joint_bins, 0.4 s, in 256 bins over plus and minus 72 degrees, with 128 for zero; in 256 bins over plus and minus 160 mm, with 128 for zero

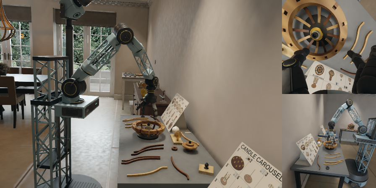R joints 2 37 37 115 -32 39 -78, 580 275 160, -2 2 -100, -67 74 3, 124, tips 0 -76 176, 30 125 156, 0 72 178, -30 124 157. Torso joints 493. Base. Camera 655 -1475 674, -8 98 -20, 99 10 5

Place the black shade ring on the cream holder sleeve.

117 132 130 121 125 133 128 164 128 135 129 128 128 128 128 117 129 128 128 128 128 128 128 128
